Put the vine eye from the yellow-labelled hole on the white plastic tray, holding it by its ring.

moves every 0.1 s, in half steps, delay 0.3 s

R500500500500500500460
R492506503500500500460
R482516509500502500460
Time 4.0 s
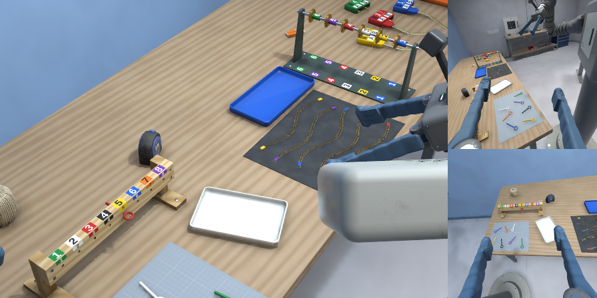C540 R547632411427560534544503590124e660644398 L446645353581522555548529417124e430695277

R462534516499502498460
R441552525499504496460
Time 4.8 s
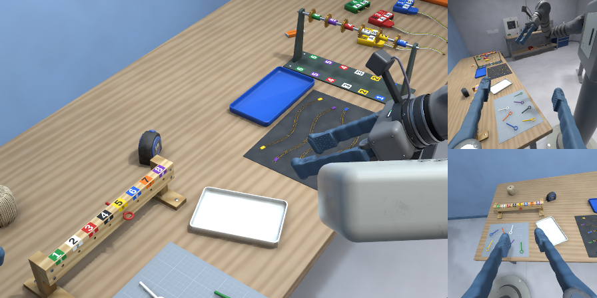C540 R529648419431563535547503588050e647650405 L446645353581522555548529417124e430694277

R401586542500506497500
R401586542500506497500
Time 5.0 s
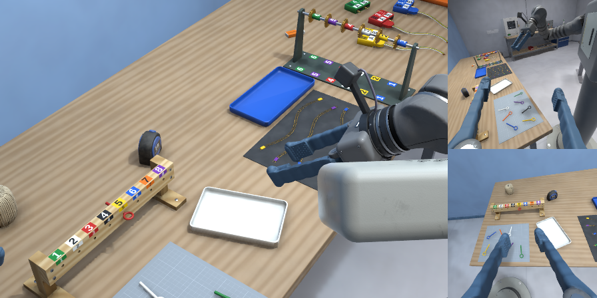C540 R523653421432564536548503587050e640653407 L446645353581522555548529417124e430694277

R401586542499506496500e416528511
R401586542499506496500e417518510
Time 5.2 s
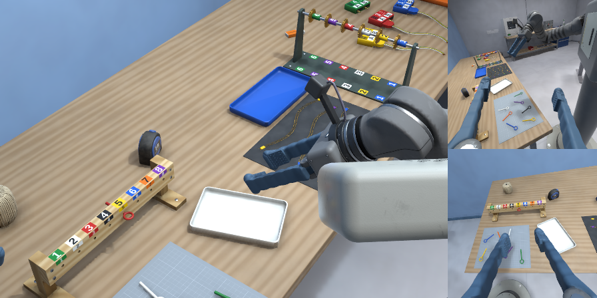C540 R513662426433565537550502587050e633656408 L446645353581522555548529417124e430694277

R403586544499506496500e421504512
R403586544500506497500e419502509
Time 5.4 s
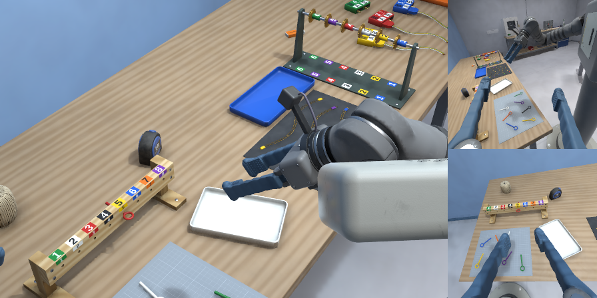C540 R504669429435566538551502586050e625659409 L446645353581522555548529417124e430694277

R401584542500506497500e416496508
R401586542500506497500e412492506
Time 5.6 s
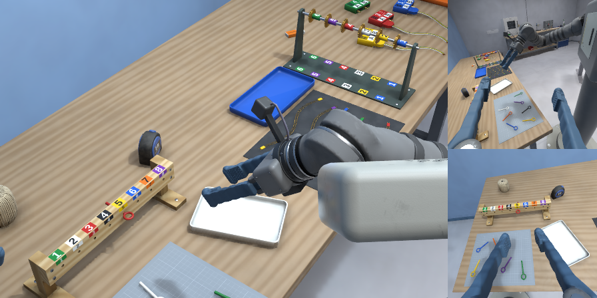C540 R496676433436567538553502585050e618660410 L446645353581522555548529417124e430694277

R401584542499506496500e408486504
R403584544499506496500e404490500
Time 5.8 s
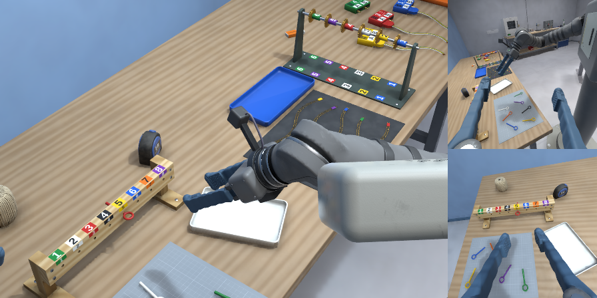C540 R490682435437568539554501584050e612660411 L446645353581522555548529417124e430694277

R407582543e404490495
R412576539500506497500e406494488
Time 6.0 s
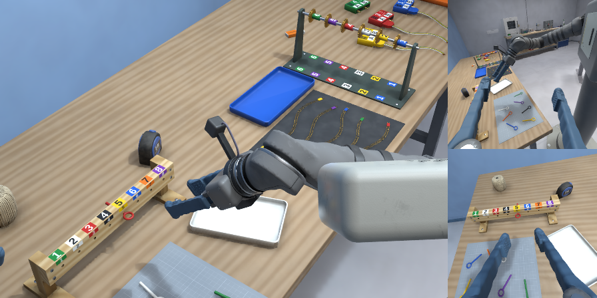C540 R480691439439569540556501583050e604659411 L446645353581522555548529417124e430694277

R427564533e417488490
R444548525499504498500e434490489
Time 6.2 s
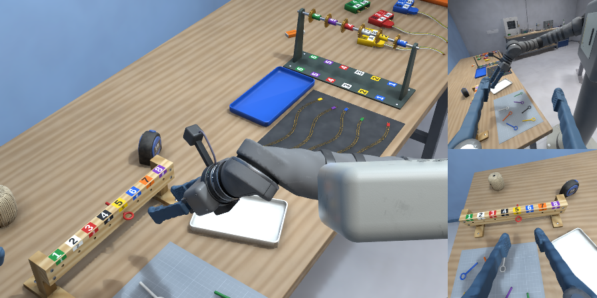C540 R472698443441570540557500582050e596658411 L446645353581522555548529417124e430694277

R465530517e460492493
hold
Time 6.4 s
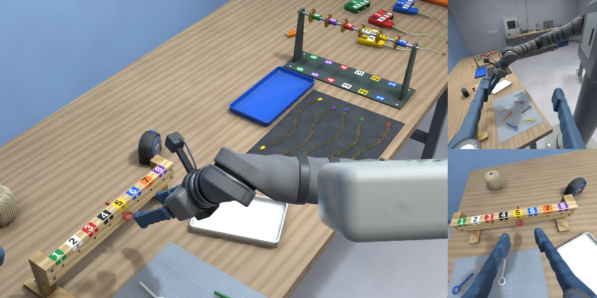C540 R466703445442570541558500582050e588657410 L446645353581522555548529417124e430694277

hold
hold
